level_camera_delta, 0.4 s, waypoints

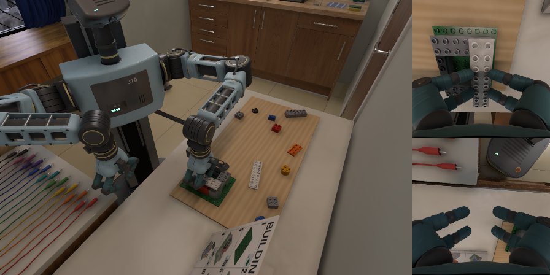R -269 575 403, 0 100 0, 46 0 89, 32, tips 19 -24 109, 19 24 109, -19 24 109, -19 -24 109. L -24 622 446, 0 100 0, -52 0 -85, 20, tips 19 18 109, 19 -18 109, -19 -18 109, -19 18 109. Base. Camera 1451, -1 69 72, 100 2 0

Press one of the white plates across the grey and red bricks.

R500500500500501500501t500500500i500500500m500500500r500500500 L501507500500500500485t500493495i500512492m500512492r500489492 B500500500
